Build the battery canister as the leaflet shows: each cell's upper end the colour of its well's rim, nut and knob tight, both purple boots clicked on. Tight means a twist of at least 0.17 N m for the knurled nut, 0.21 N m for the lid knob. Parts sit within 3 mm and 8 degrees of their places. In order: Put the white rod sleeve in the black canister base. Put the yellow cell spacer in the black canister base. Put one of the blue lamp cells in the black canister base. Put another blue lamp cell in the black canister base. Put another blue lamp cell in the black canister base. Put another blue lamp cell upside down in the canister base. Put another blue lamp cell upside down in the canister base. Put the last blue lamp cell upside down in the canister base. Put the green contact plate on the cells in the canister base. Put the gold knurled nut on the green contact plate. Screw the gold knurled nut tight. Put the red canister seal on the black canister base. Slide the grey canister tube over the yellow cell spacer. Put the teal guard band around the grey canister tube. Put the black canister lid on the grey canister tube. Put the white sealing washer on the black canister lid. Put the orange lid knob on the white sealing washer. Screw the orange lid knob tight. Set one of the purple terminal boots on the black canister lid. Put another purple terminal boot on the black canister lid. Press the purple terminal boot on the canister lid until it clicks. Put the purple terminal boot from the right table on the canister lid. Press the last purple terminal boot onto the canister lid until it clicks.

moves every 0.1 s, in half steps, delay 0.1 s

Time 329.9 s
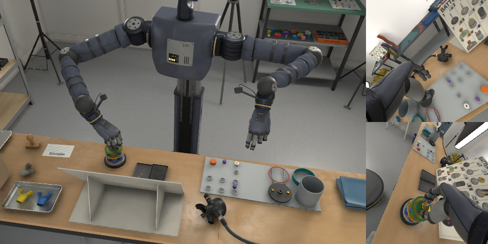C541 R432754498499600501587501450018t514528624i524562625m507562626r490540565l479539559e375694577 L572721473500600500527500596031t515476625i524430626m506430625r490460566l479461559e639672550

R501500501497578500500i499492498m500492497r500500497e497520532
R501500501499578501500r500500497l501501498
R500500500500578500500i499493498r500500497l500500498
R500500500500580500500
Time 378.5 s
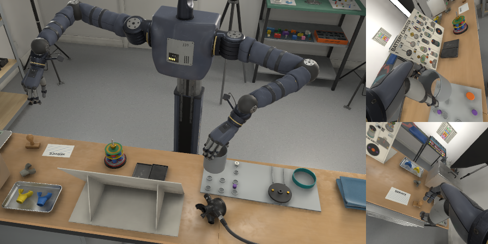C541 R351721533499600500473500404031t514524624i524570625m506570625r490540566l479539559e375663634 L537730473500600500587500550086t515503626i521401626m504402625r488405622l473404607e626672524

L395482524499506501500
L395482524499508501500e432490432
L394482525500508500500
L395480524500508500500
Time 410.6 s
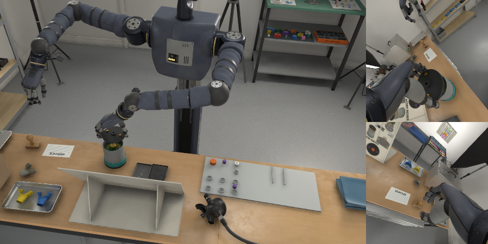C541 R350721534499600500473500404031t514524624i524570625m506570625r490540566l479539559e375663634 L433737498500600501599500486089t516506625i521401625m504401625r488405621l472405607e536679493

hold
L503500500
hold
hold
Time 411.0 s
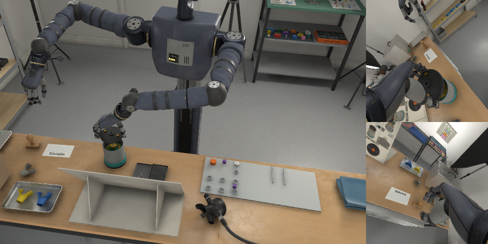C541 R351721533499600500473500404031t514524624i524570625m506570625r490540566l479539559e375663634 L432738498500600501599500486089t516506625i521401625m504401625r488405621l472405607e534679494

L500502500
L501506499497500500500
L501508499496500498500
L501506499496502498500
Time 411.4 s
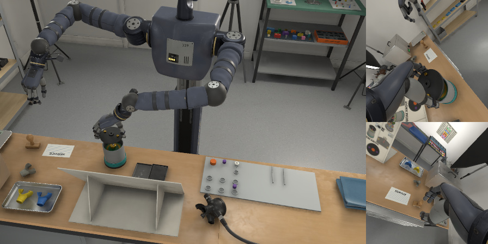C541 R351721534499600500473500404031t514524624i524570625m506570625r490540566l479539559e375663634 L432739498500600500599500486089t516506625i521401625m504401625r488405621l472405607e534680494

L501508499
L501510501499500499500
L500510500499500499500
L500508500
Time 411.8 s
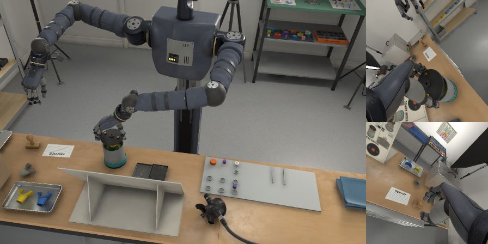C541 R351721534499600500473500404031t514524624i524570625m506570625r490540566l479539559e375663634 L432741498501600498599499486089t516506625i521401625m504401625r488405621l472405607e534680494

L501508501
L501508501
L500506500
hold
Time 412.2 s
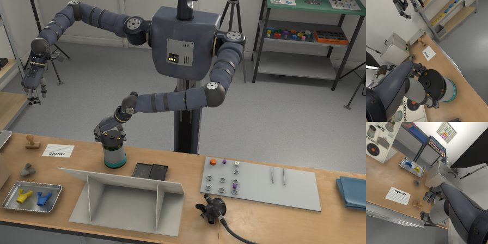C541 R351721534499600500473500404031t514524624i524570625m506570625r490540566l479539559e375663634 L432743498501600497599498485089t516506625i521401625m504401625r488405621l472405607e533681494

hold
hold
L501514501t499481502i499513502m501507500
L501528501
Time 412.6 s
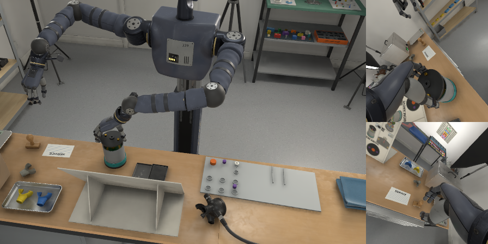C541 R351721534499600500473500404031t514524624i524570625m506570625r490540566l479539559e375663634 L432743498501600497599498485089t516506625i521401625m504401625r488405621l472405607e533681494

L500528500
L501520499t500486502i499510501m501506500
L501510499t500495501i500503501m500502500
Lt500501500i500499500m500499500r500499500l500499500
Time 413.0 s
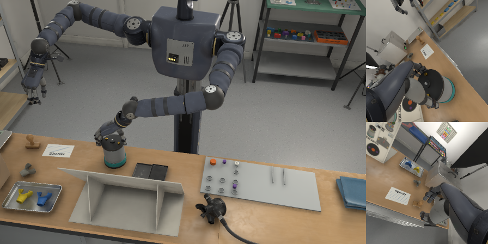C541 R351721534499600500473500404031t514524624i524570625m506570625r490540566l479539559e375663634 L432749498501600497599498485090t515506624i521402625m505401625r488405621l472405607e533685495

Lt500502500i500498500m500498500r500497500l500498499
Lt500503500i500497500m500497500r500496500l500497499
Lt500503499i500497500m500496500r500495500l500496498
L501500501t500505498i500494498m500493499r500488499l500490495
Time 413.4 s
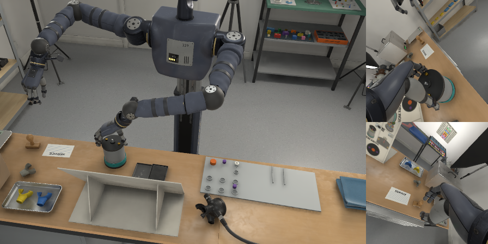C541 R351721534499600500473500404031t514524624i524570625m506570625r490540566l479539559e375663634 L432749497501600497599498485096t515509624i521397625m504398625r488402621l472403606e533685495

Lr500491499l501494496
Lr500493499l500493496
Lt500502499
Ll499498499
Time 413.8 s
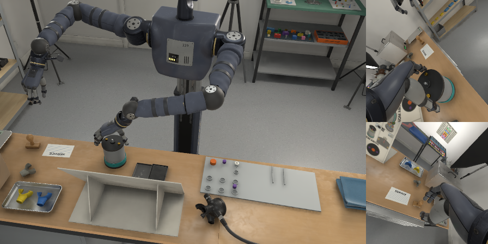C541 R351721534499600500473500404031t514524624i524570625m506570625r490540566l479539559e375663634 L432749498501600497599498485096t515513622i521396625m504392624r488392621l472394601e533685495

hold
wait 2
L500484500e499484499
L500468500
L500464500
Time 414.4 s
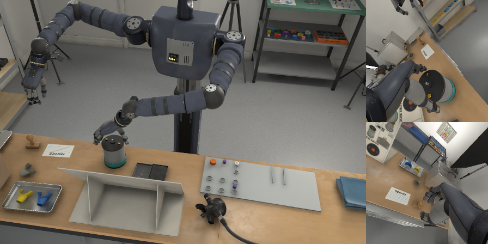C541 R351721533499600500473500404031t514524624i524570625m506570625r490540566l479539559e375663634 L432747498501600497599498485096t515514622i521396625m504392624r488391621l472394601e533684495

L501470501
L500482500
hold
hold
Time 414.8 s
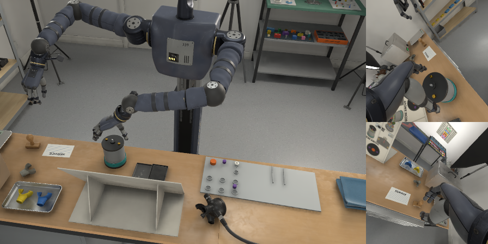C541 R351721534499600500473500404031t514524624i524570625m506570625r490540566l479539559e375662634 L432742498501600497599498486096t515514622i521396625m504392624r488391621l472394601e533680494

hold
Lm500501500
Li498497499m499515500r500508502l500502501
Lt500499501i496498499m500547486r500538498l501520507
Li495499499m501559463r502564472l505553499
Lt500498501m502545456r502555451l507564472
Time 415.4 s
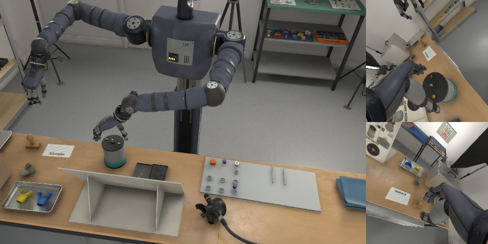C541 R351721534499600500473500404031t514524624i524570625m506570625r490540566l479539559e375662634 L432742498501600497599498485096t515514622i519394624m504412623r487404623l472399604e533680494

Lr503529454l506544455
Li499500500
Lm501501493l500499483
Lr500500498l500499494
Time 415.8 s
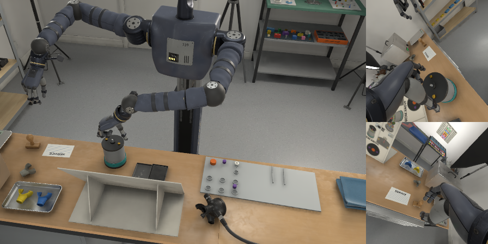C541 R351721534499600500473500404031t514524624i524570625m506570625r490540566l479539559e375662634 L432742498501600497599498485072t515512623i516394624m506457580r490460572l479462566e533680494

Lm500500496r500499495l500500496
L507488499
L517468501
L543470500t500492502i500508502
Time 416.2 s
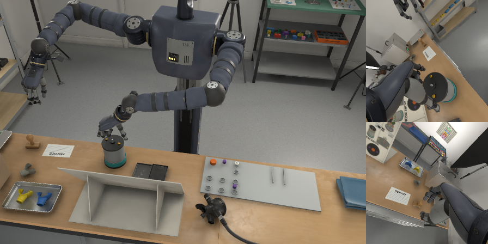C541 R351721534499600500473500404031t514524624i524570625m506570625r490540566l479539559e375662634 L432741498501600497599498485072t515512623i515394624m506457574r490460567l478461560e534680494

L578496497t500489502i500511502e575488481
L601516496t500489501i500514501e594496483
L609522496503498500500t500490499i500512495e603504489
L608524497t500491494i500511490e604506496
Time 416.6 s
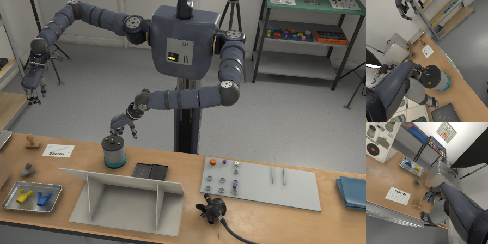C541 R351721534500600500473500404031t514524624i524570625m506570625r490540566l479539559e375662634 L447739497501600497599499486056t515502625i515406626m506457574r490460566l478461559e549677490

L605524497t500490488i501512483e602502503
L603524499t501489484i501510487
L605524497501498499500t501490487i501509492
L605526497t501487492i501508498
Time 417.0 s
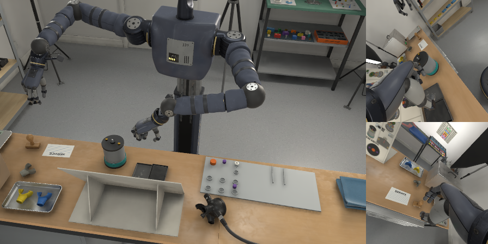C541 R351721533500600500473500404031t514524624i524570625m506570625r490540566l479539559e375663634 L471744496501600498599499486034t516488614i516423610m506457574r490460566l478461559e572678491

L605524497t500497497i500500499
L605524497500500500500t500493498i500505498m500500498r500500498l501499498e593502538
L605524497t500498500i500502500m501500500r500501500l501500500e591500545
L604524496501498499500l500500501e588500550
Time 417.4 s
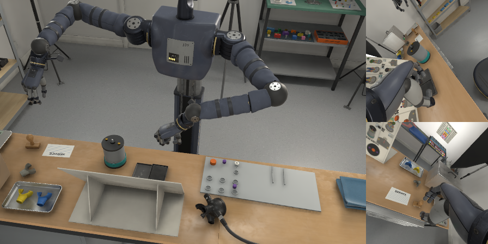C541 R351721533499600500473500404031t514524624i524570625m506570625r490540566l479539559e375663634 L494750495500600498599499488022t516479606i517428607m506457574r490460566l479461559e594680497

L604524496t501499500m500500501r500500501e585498556
L605524497i500502499r500499500e579500561
L605524497t500494498i501507498m500500497r500500498l501499498e574498565
L605524497501498501500t500499500i500502500m500499500r500500499l501500500e564496566
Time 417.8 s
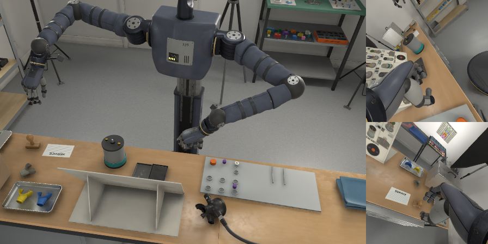C541 R351721534500600500473500404031t514524624i524570625m506570625r490540566l479539559e375662634 L518755495501600498599499489017t517476606i517431607m506457574r490460566l478461560e613680510

L605524497i500498501m500500501r500500501
L604524496r500500501
L604524496501500499500
L604524496
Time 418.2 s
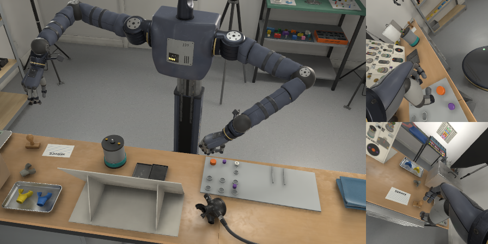C541 R351721534499600500473500404031t514524624i524570625m506570625r490540566l479539559e375663634 L541760494500600499599500490016t517475606i517432607m506457574r490460566l479461560e627679525

L604524496
L591520497501498499500
L568514498
L543510500
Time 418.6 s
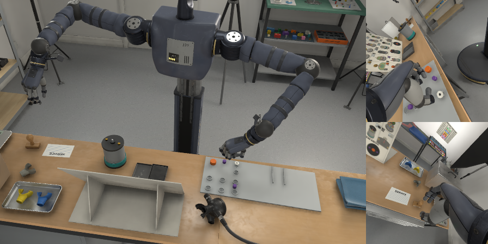C541 R351721534499600500473500404031t514524624i524570625m506570625r490540566l479539559e375663634 L563765493500600500600500491016t517475606i517431607m506457574r490460566l479461560e634677537

L517504498
hold
hold
hold
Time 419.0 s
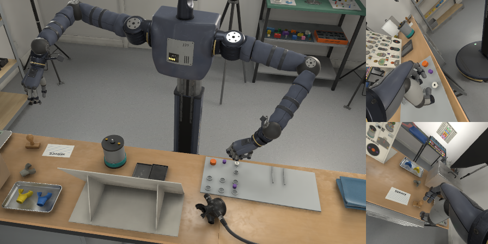C541 R351721534499600500473500404031t514524624i524570625m506570625r490540566l479539559e375663634 L569766493500600500600500491016t517475606i517431607m506457574r490460566l479461560e635677539

hold
L499522501
L497542503
L499546501
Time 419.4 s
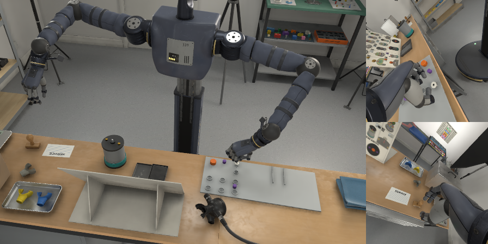C541 R351721534499600500473500404031t514524624i524570625m506570625r490540566l479539559e375663634 L569770493500600500600500491016t517475606i517431607m506457574r490460566l479461560e634677538

L499540501t500496500i500504500
L499526501t500495500i500505500
L501512501
Li500505500
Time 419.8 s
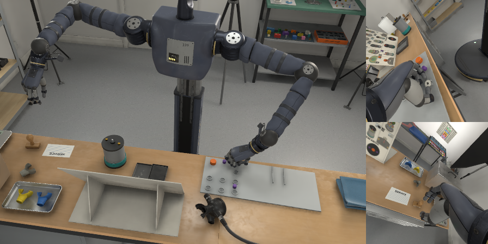C541 R351721533499600500473500404031t514524624i524570625m506570625r490540566l479539559e375663634 L568777493500600500600500491011t517471606i517435608m506457574r490460566l479461560e633680535

L500500500i500505500
Lt500499500
Lt501497500i501505500
Lt500501500i500501500
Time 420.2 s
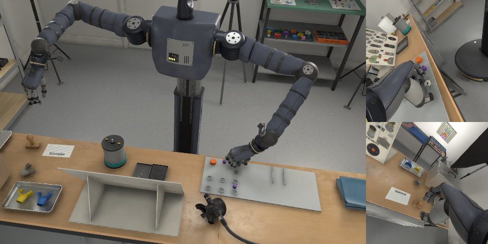C541 R351721534499600500473500404031t514524624i524570625m506570625r490540566l479539559e375663634 L569777493500600500600500491007t517470606i518439608m506457574r490460566l479461560e633681535

Lt501498499i501503499m500500499r500500499l500500499
Lt500497498i500503498m500500497r500500497l500500497
hold
L499496501t500495498i501505498m500500497r500500497l501500497
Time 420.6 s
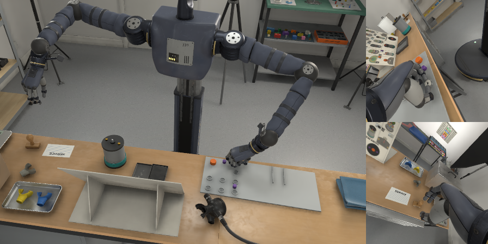C541 R351721534499600500473500404031t514524624i524570625m506570625r490540566l479539559e375663634 L569777493500600500600500491006t518469606i518439608m506457572r490460564l479461558e633681535

L492476500i501507498m500500497r500500497l501499497
L479456500t500495498i501507497m500500497r500500497e504484504
L445456501t500496498i501506497m500500497r500500497l500500498e495486486
L409468503i501505497m500500497r500500497l500500498e481502464
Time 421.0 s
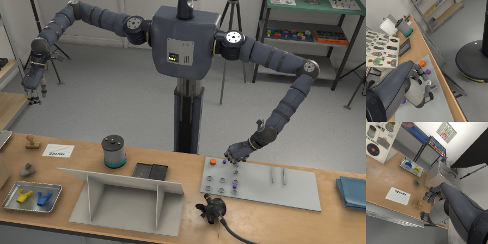C541 R351720534499600500473500404031t514524624i524570625m506570625r490540566l479539559e375663634 L565771493500600500600500491006t518469607i518440609m506457569r490460561l479460555e633679536

L394476501t500498498i501504498m500500497r500499498l500499498e472510450
L394478501m500499499l500499500e463512444
L394478501r499498500e455510438
L394478504500500503500m500500501r499499501e451504436
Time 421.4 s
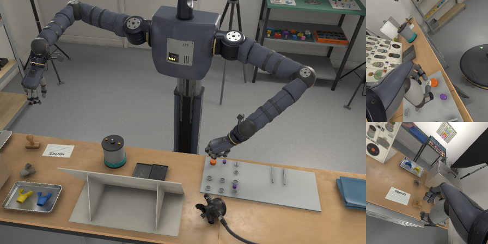C541 R351721533499600500473500404031t514524624i524570625m506570625r490540566l479539559e375663634 L542765494501600500600499491006t518469607i518439608m506456566r490459559l479459553e627680525

L395476505
L395476503
L394476501500500500500
L395476503
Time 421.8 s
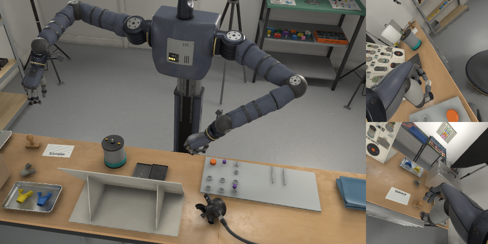C541 R351721534499600500473500404031t514524624i524570625m506570625r490540566l479539559e375663634 L518760495500600500600500490006t518469607i518439608m506456567r490459559l479459554e614681511

L395478503e417498443
L395476503e414496448
L396476504e412496455
L395476503m500500501l500500501e407500462
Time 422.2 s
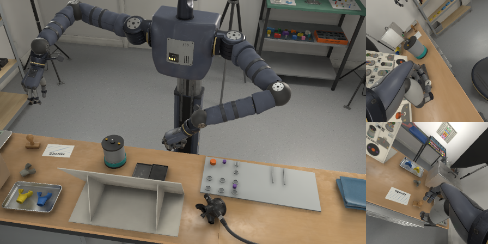C541 R351721533499600500473500404031t514524624i524570625m506570625r490540566l479539559e375663634 L494755495500600500600500490006t518469607i518439608m506456567r490459559l479459554e596681498

L395476503e404496468
L395478503t500497498m500499500
L395478503i501505498m500499499r500499499l501500499
L395476503m500499498
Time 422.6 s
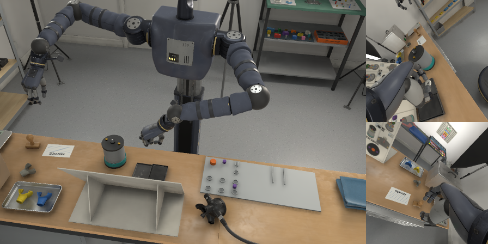C541 R351721534499600501473500404031t514524624i524570625m506570625r490540566l479539559e375663634 L471750496500600500600500490006t518469607i518439608m506456567r490459560l478459554e574681491

L395476503t500496498i501506497m500500498r500499498l500500498e402496496
L398478503m500500497r500499498l500499498e402494502
L398478503t500495497i501507496r500499498e403496509
L401480503r500499498e409496515
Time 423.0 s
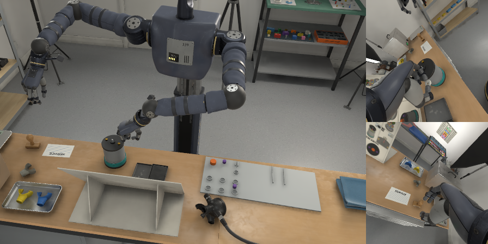C541 R351721534499600501473500404031t514524624i524570625m506570625r490540566l479539559e375662634 L447745497500600500600500490006t518469607i518439609m506455564r490457558l478459552e552680490

L422488503m500500499l500500499
L450502501i501507497
L477504499
hold
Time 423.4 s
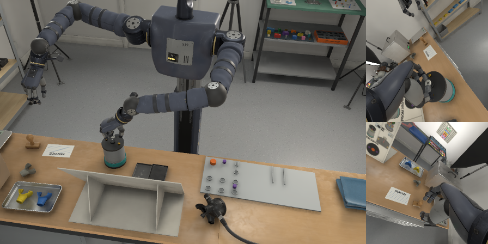C541 R350721534499600500473500404031t514524624i524570625m506570625r490540566l479539559e375662634 L432744498500600500600500490006t518469607i518439609m506455563r490457556l478458551e535681494

hold
hold
hold
Lt500496498i501506497
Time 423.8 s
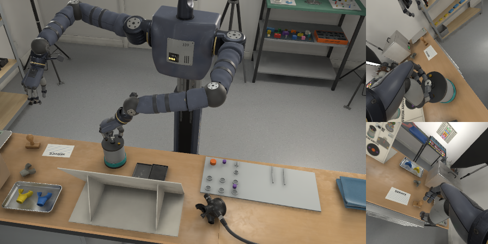C541 R351721534499600500473500404031t514524624i524570625m506570625r490540566l479539559e375662634 L432743497500600500600500490006t518469607i518439609m506455563r490457556l478458551e534681494

Lt500498498i501504497
Li501504498m500500502r500501502l501501502
L501500499m500500503r500501503
L499502496m500501503r500501503l501501502
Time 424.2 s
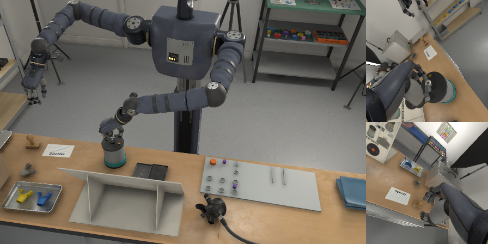C541 R351721534499600500473500404031t514524624i524570625m506570625r490540566l479539559e375662634 L432744497500600500600500490006t518469607i518439608m506455564r490457557l478459552e534681494

L496504493499500501500m500501502l501500502
L496504496
hold
hold
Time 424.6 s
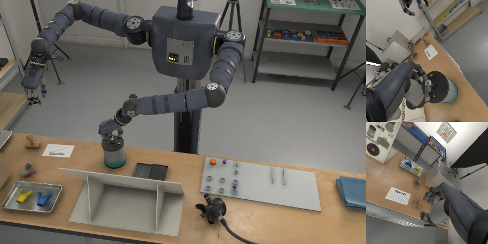C541 R351721534499600500473500404031t514524624i524570625m506570625r490540566l479539559e375662634 L431744496499600499600501490006t518468607i518439609m506456567r490458560l479459554e534682494

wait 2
L500502500
L501506499501500499500
L501508499504500499500
L500508500
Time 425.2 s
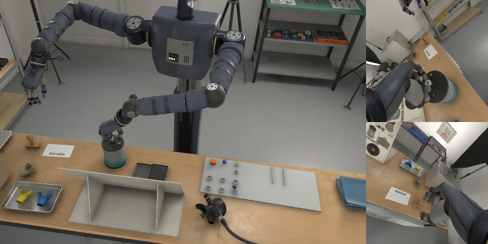C541 R351721534499600500473500404031t514524624i524570625m506570625r490540566l479539559e375662634 L431745496500600500600500490006t518468607i518439609m506456567r490458560l479459554e533682494

L501510501
L501510501
L500510500
L500510500
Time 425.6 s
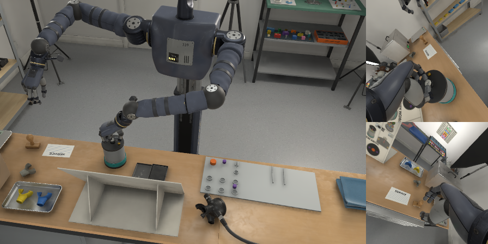C541 R351721534499600500473500404031t514524624i524570625m506570625r490540566l479539559e375662634 L431747496500600501600500490006t518468607i518439609m506456567r490458560l479459554e533684495

L501508499
hold
hold
hold
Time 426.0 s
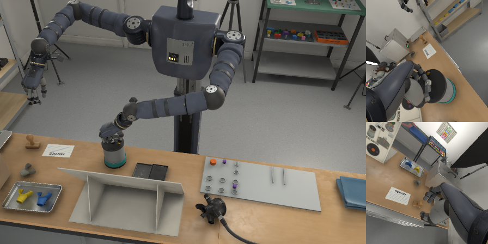C541 R351721534499600500473500404031t514524624i524570625m506570625r490540566l479539559e375662634 L431749496500600501600500490006t518468607i518439609m506456567r490458560l479459554e533685495

Lt500499499i500502499
Lt500501500i500501500
Lt500502500i500498500
Lt500503500i500497500
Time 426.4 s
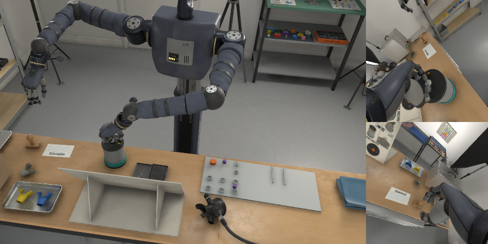C541 R351721534499600500473500404031t514524624i524570625m506570625r490540566l479539559e375662634 L431749496500600501600500490006t518469606i518439609m506456567r490458560l479459554e533685495

Lt500504500i500495500
Lt499504500i499494500m500500503r500501503l500500502
Li499496499m500500505r500501504l500502503
Lm500500506r500501504
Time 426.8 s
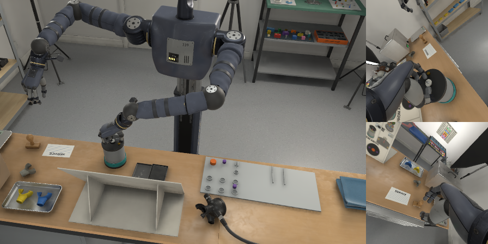C541 R351721534499600500473500404031t514524624i524570625m506570625r490540566l479539559e375662634 L432749496500600501600500490013t517473606i518433609m506457568r490459561l479460555e533685495

Lr500501503l500501503
Lm500500503r500500502
Lr500500502
hold
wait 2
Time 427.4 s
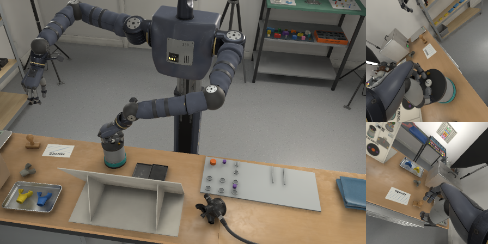C541 R351721534499600500473500404031t514524624i524570625m506570625r490540566l479539559e375662634 L432749496500600501600500490015t517474607i517432608m506457574r490459566l478461559e533685495

R526504493500496500500t501498500i500502500m501502500 L504474499
R555510486500490500500 L514452498501496499500
R579516483500484500500 L549454491501486499500e552454480
R596518478500480500500 L583468482500476500500
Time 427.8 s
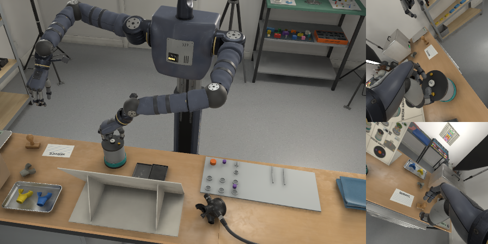C541 R358722532499600500478500402034t515522624i524571625m507572625r490540566l479539559e375663633 L434742496500600502600500493015t517474607i517432608m506457574r490459566l478461559e535682494

R605520476500480500500 L599478479500470500500l500500501
R603520477500480500500 L602482479500468500500
R600522477499478499500 L600484480501470499500
R598522477499480499500 L599486481501470499500e593476502
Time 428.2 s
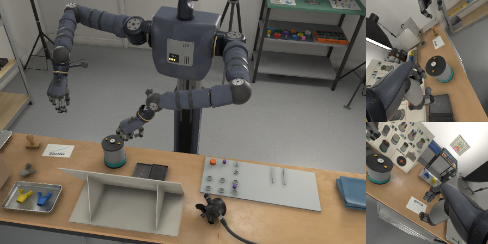C541 R381727526499600500494500400035t515522624i524571625m507572625r490540566l479539559e373665630 L456737491499600501599501516015t517474607i517432608m506457574r490459566l478461560e555673489

R598522477500480500500 L599486481500470497500
R600520477500478500500 L600486480500470497500
R602520479500478500500 L602486482501470499500
R602522479500480500500 L602484482500472500500
